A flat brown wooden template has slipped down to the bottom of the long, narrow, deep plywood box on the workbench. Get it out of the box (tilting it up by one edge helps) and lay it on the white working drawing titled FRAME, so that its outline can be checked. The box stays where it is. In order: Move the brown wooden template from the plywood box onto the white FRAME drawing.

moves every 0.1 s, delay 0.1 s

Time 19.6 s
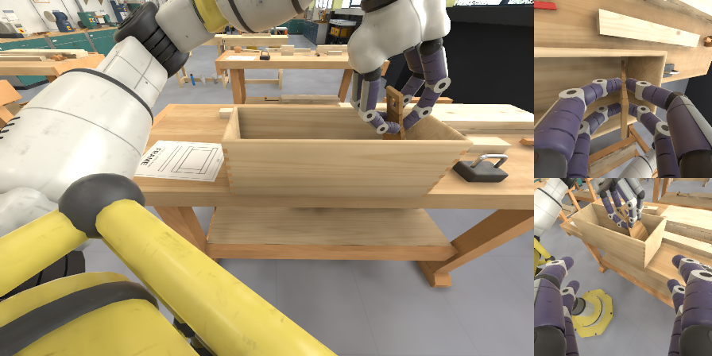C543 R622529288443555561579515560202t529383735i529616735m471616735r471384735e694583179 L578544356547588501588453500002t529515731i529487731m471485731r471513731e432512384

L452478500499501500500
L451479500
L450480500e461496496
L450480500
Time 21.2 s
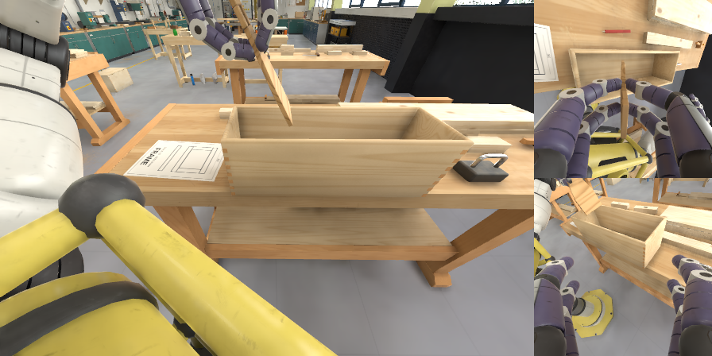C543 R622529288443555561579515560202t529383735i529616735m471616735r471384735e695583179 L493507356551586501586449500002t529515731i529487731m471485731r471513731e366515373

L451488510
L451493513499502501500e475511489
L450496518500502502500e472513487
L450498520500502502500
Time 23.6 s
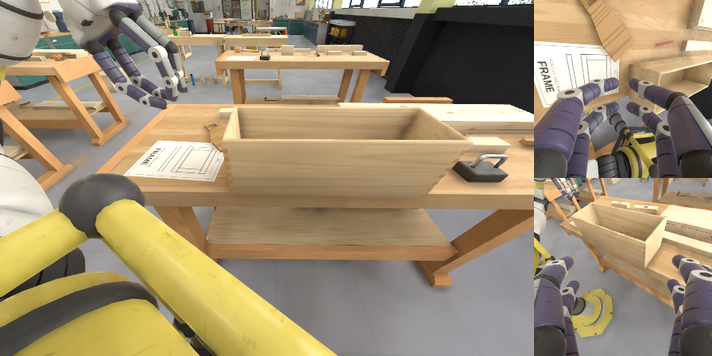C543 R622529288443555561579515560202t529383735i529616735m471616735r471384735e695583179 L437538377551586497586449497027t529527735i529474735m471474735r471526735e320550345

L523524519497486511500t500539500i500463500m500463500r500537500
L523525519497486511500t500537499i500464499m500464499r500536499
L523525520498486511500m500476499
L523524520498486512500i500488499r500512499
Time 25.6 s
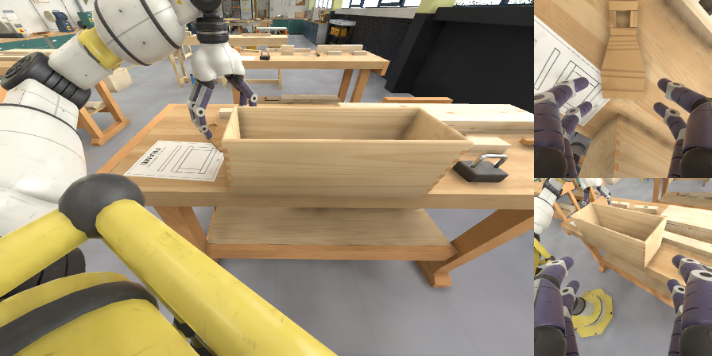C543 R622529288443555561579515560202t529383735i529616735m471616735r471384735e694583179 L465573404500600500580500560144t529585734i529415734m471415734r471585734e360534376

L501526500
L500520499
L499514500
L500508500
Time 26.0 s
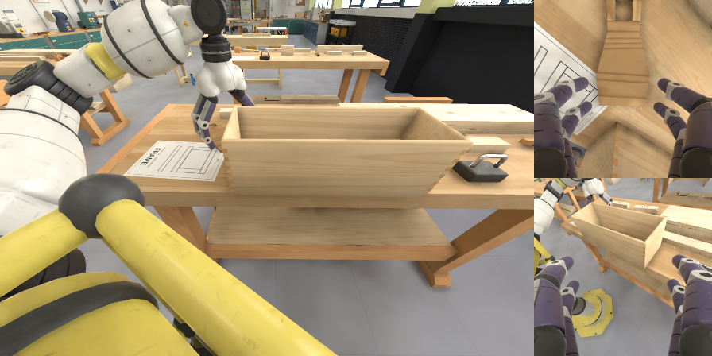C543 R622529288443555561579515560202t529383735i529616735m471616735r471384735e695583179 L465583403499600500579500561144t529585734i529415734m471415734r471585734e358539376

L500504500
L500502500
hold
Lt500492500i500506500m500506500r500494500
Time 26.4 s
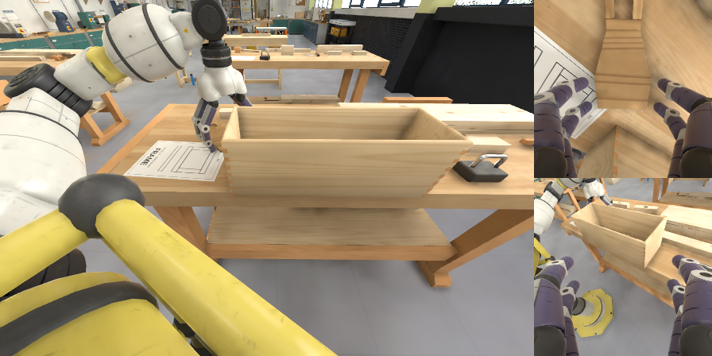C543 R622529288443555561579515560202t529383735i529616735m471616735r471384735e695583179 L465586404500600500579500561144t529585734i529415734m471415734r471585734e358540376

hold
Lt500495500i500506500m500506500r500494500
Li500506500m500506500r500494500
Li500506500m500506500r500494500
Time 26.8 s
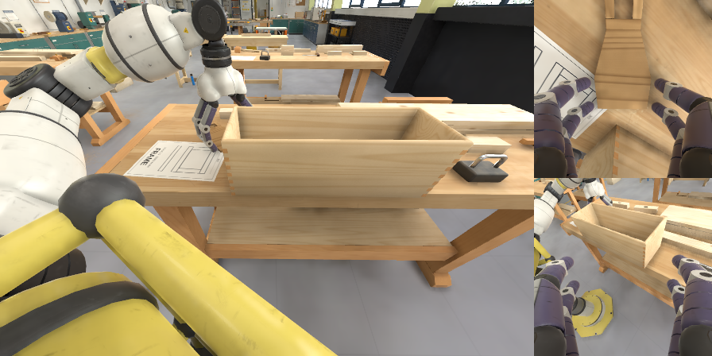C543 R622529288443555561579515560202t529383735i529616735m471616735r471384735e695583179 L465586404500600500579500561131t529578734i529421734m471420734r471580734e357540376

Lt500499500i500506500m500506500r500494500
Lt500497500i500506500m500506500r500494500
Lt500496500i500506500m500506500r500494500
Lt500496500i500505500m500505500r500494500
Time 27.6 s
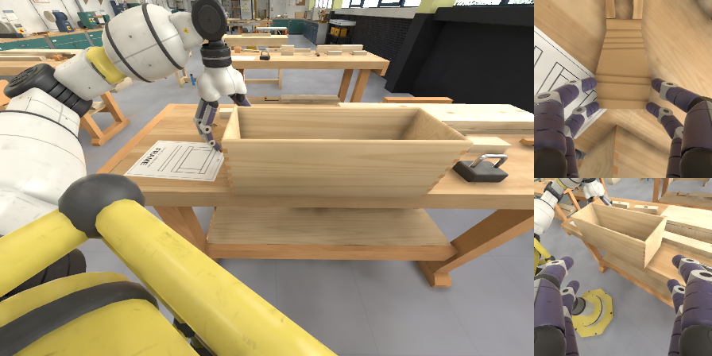C543 R622529288443555561579515560202t529383735i529616735m471616735r471384735e695583179 L465586404500600500579500561112t529570734i529433734m471433734r471567734e358540376

Lt500495500i500505500m500499500r500495500
Lt500495500i500505500r500495500
Lt500495500
Lt500495500i500505500r500495500
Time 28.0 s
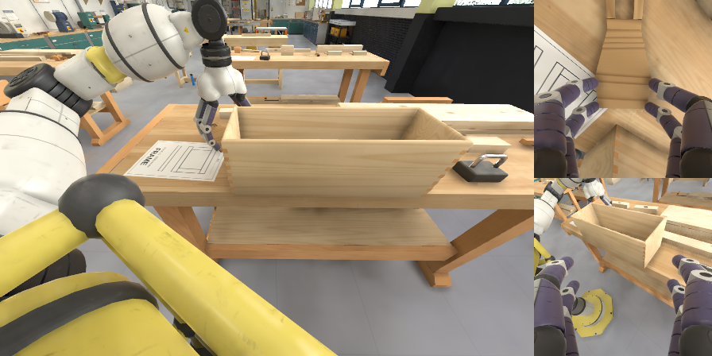C543 R622529288443555561579515560202t529383735i529616735m471616735r471384735e695583179 L465585404500600500579500561103t529564734i529436734m471432734r471563734e358540376

Lt500495500i500505500r500495500
Lt500495500
Lt500495500i500500501r500500501
Lt500495500
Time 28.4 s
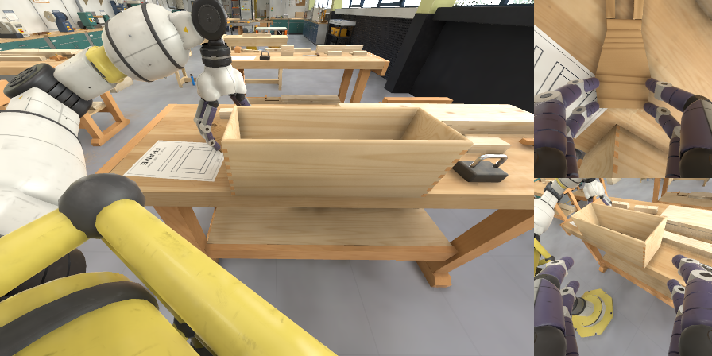C543 R622529288443555561579515560202t529383735i529616735m471616735r471384735e695583179 L465585404500600500579500561094t529558734i529438734m471432734r471561734e358539376

Lt500500501m500501500
Lt500497500i500505500m500505500r500495500
Lt500495499i500510499m500509500r500491499
Lt500492498i500513498m500511499r500488498
hold
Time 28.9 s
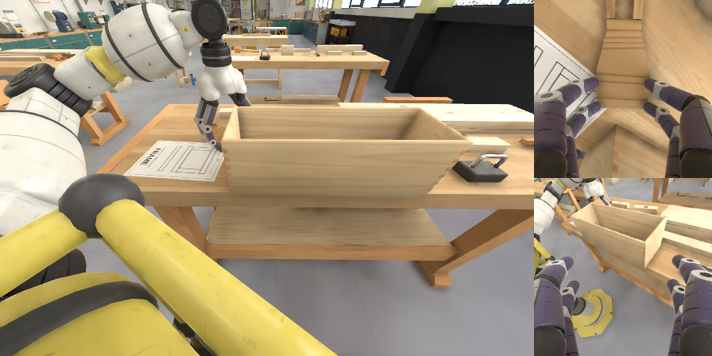C543 R622529288443555561579515560202t529383735i529616735m471616735r471384735e695583179 L465585404500600500579500561092t529556735i529438735m471437734r471560735e358539376

Li500513499
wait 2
L500501500
L499498500
L499495500
L500491500
L501488500
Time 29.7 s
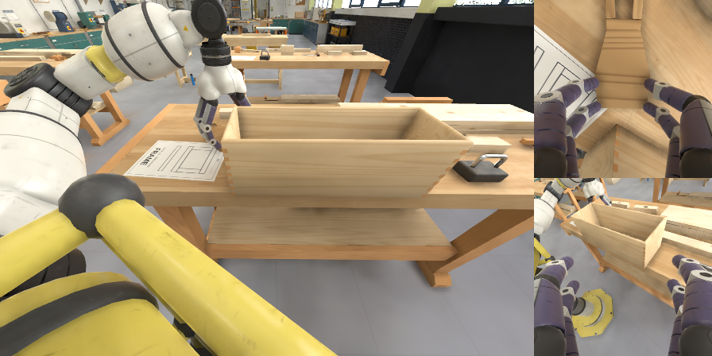C543 R622529288443555561579515560202t529383735i529616735m471616735r471384735e695583179 L465584404500600500579500561092t529555734i529437735m471437734r471560734e358539376

L501486500e502493500
L500486500e503492500
L500487500e502494500
L500493500e501497500
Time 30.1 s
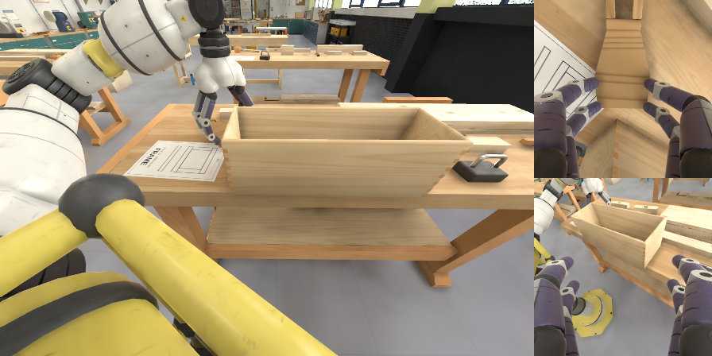C543 R622529288443555561579515560202t529383735i529616735m471616735r471384735e695583179 L466579404500600500579500561092t529555734i529437735m471437734r471560734e359537376

hold
hold
hold
L497500496500496500500
L493500491500492500500
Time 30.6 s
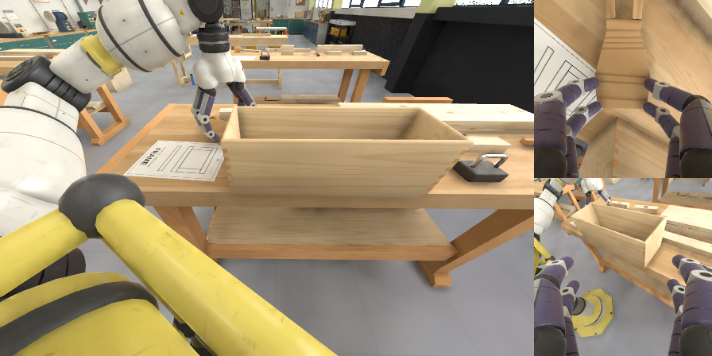C543 R622529288443555561579515560202t529383735i529616735m471616735r471384735e695583179 L465577404500600500579500561092t529555734i529437735m471437734r471560734e359536376

L489500486501488500500
L487500483500486500500
L486500481499485501500
L485500481499484501500
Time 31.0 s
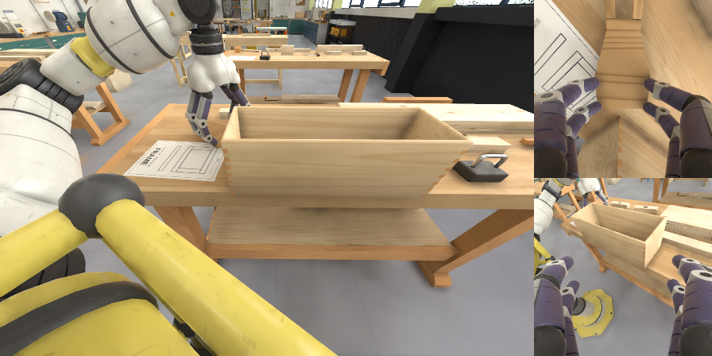C543 R622529288443555561579515560202t529383735i529616735m471616735r471384735e695583179 L461577398501600501568499573092t529555734i529437735m471437734r471560734e354537373

L486500481499484500500
L486499481499484500500
L486500481499484501500
L486500481498485501500e487500491
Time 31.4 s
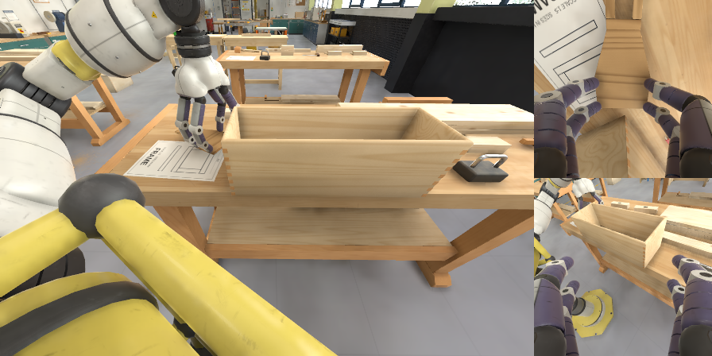C543 R622529288443555561579515560202t529383735i529616735m471616735r471384735e695583179 L455578390501600501548498588092t529555734i529437735m471437734r471560734e348538369

L486500481498485500500e487500490
L486499482499485500500e488502491
L486500481499484501500e487503491
L487502482498485501500
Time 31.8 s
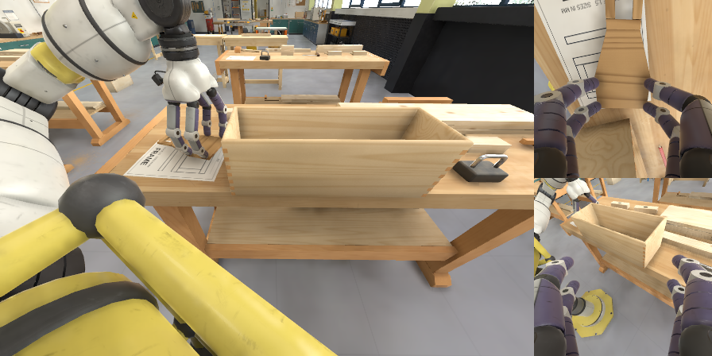C543 R622529288443555561579515560202t529383735i529616735m471616735r471384735e695583179 L449578382501600502525498597092t529555734i529437735m471437734r471560734e341539365

L490507487498489501500
L495512493498495501500
L498514497498498501500
L499512499
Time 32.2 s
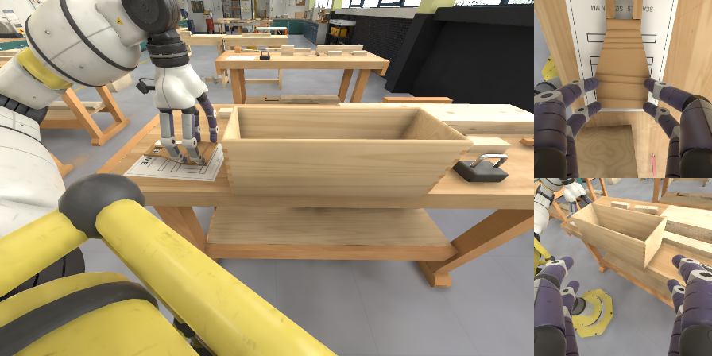C543 R622529288443555561579515560202t529383735i529616735m471616735r471384735e695583179 L445581376500600501509499600092t529555734i529437735m471437734r471560734e337541361

L500509500
L500507500
hold
hold
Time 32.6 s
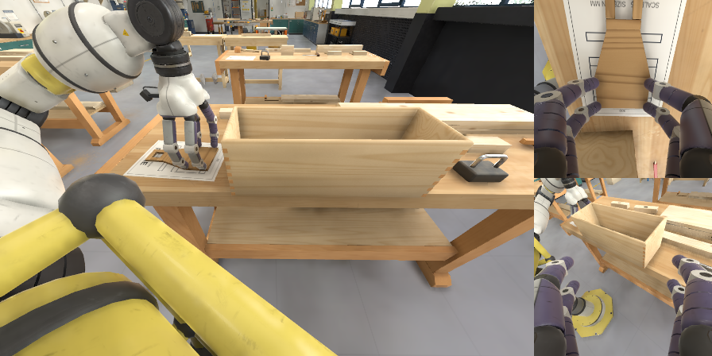C543 R622529288443555561579515560202t529383735i529616735m471616735r471384735e695583179 L445585376500600500508500600092t529555734i529437735m471437734r471560734e336543361

hold
L500500500t500493499r500489499
Lt500499500i500508499m500504500r500494500
Lt500510500i500497499m500495500r500506500
Lt500518500i500488500m500489500r500514500
Lt500518500i500486500m500487500r500516500
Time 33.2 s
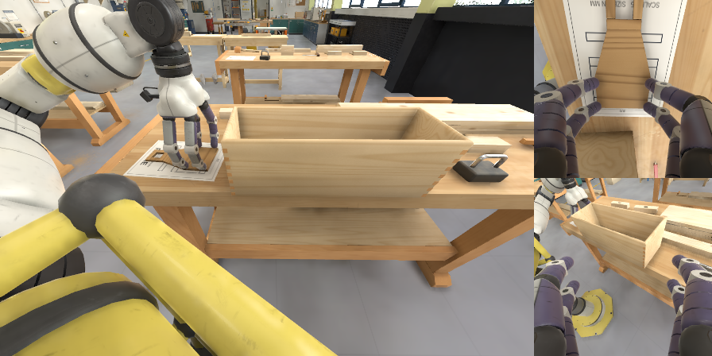C543 R622529288443555561579515560202t529383735i529616735m471616735r471384735e695583179 L445585376500600500508500600099t529561734i529437734m471435734r471562734e336543361

Li500491500m500492500
Lt500503500r500504500
hold
L500499500
L500489500
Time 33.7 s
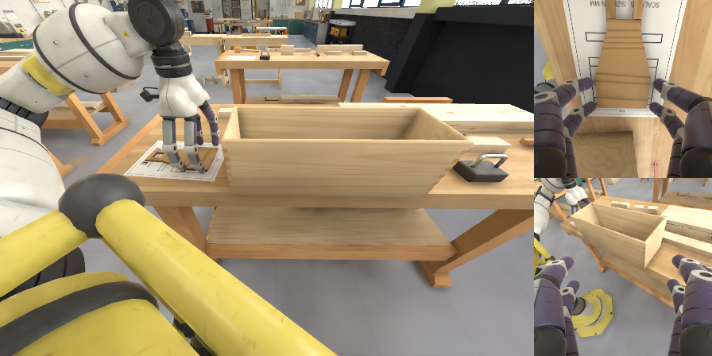C543 R622529288443555561579515560202t529383735i529616735m471616735r471384735e695583179 L445585376500600500508500600124t529575734i529425735m471425734r471576734e336543361

L500477500
L500462500
L501454500e512480506
L501457500e510478504
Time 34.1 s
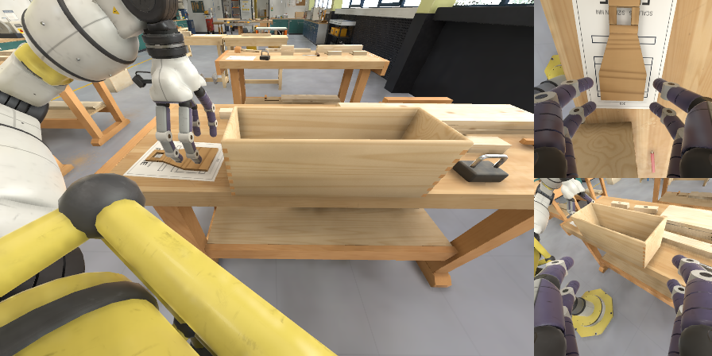C543 R622529288443555561579515560202t529383735i529616735m471616735r471384735e695583179 L445573376500600500508500600124t529575734i529425735m471425734r471576734e338540362

L500465500e507476500
L500473501e504474496
L500478500e502478495
L500483500e502483496
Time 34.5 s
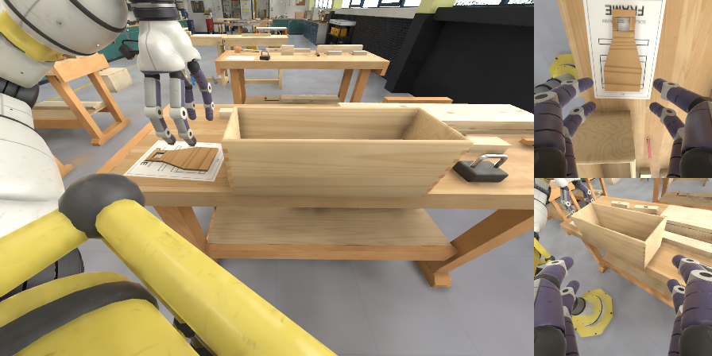C543 R622529288443555561579515560202t529383735i529616735m471616735r471384735e695583179 L445559376500600500508500600125t529575734i529425734m471425734r471576734e341530362

L500491500
hold
hold
hold
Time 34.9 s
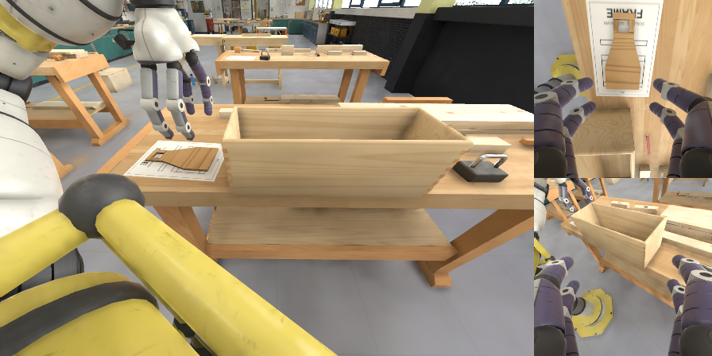C543 R622529288443555561579515560202t529383735i529616735m471616735r471384735e695583179 L445556376500600500508500600125t529575734i529425734m471425734r471576735e341526361

hold
hold
hold
hold
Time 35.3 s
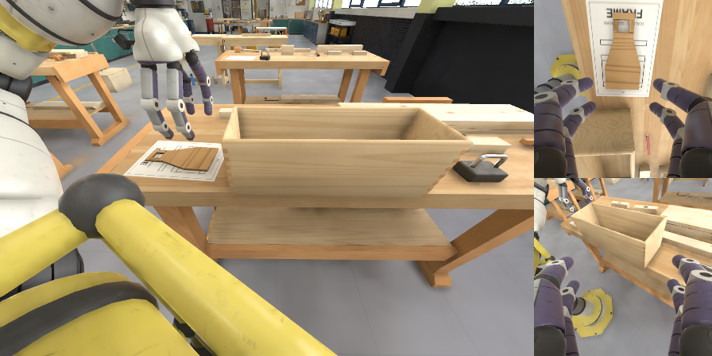C543 R622529288443555561579515560202t529383735i529616735m471616735r471384735e695583179 L445556376500600500508500600125t529575734i529425734m471425734r471576735e341526361

hold
hold
hold
hold
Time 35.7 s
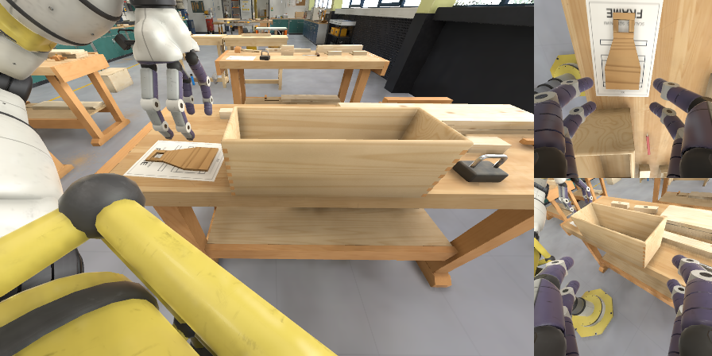C543 R622529288443555561579515560202t529383735i529616735m471616735r471384735e695583179 L445556376500600500508500600125t529575734i529425734m471425734r471576735e342526361

done
